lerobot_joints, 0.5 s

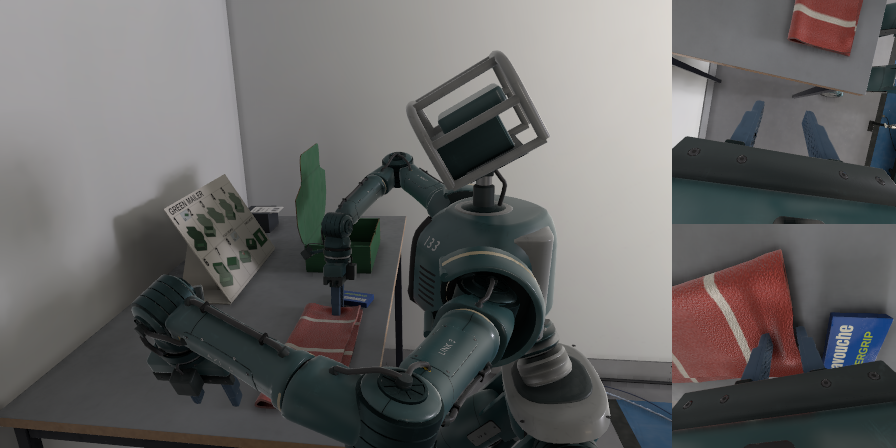R joints 117 58 -123 129 97 -66 68, 351 -197 16, 2 15 -99, -3 -99 -15, 31. L joints 104 72 -90 94 119 -93 -65, 434 337 141, -2 -43 -90, -100 2 1, 50. Torso joints 258. Base. Camera 124 941 600, 18 -94 -30, -98 -17 -5
{"right_j1.pos": 116.5, "right_j2.pos": 58.3, "right_j3.pos": -122.6, "right_j4.pos": 129.4, "right_j5.pos": 97.1, "right_j6.pos": -66.0, "right_j7.pos": 67.5, "right_grip.pos": 28, "left_j1.pos": 104.1, "left_j2.pos": 72.2, "left_j3.pos": -90.3, "left_j4.pos": 93.9, "left_j5.pos": 118.9, "left_j6.pos": -93.4, "left_j7.pos": -65.4, "left_grip.pos": 45, "t1.pos": 257.8, "forward.pos": 0.0, "left.pos": 0.0, "turn_left.pos": 0.0}

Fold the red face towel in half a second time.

{"right_j1.pos": 115.6, "right_j2.pos": 56.2, "right_j3.pos": -121.9, "right_j4.pos": 129.3, "right_j5.pos": 96.9, "right_j6.pos": -65.0, "right_j7.pos": 69.5, "right_grip.pos": 8, "left_j1.pos": 104.2, "left_j2.pos": 72.2, "left_j3.pos": -90.3, "left_j4.pos": 93.9, "left_j5.pos": 118.9, "left_j6.pos": -93.4, "left_j7.pos": -65.3, "left_grip.pos": 45, "t1.pos": 257.6, "forward.pos": -0.1, "left.pos": 0.0, "turn_left.pos": 0.0}
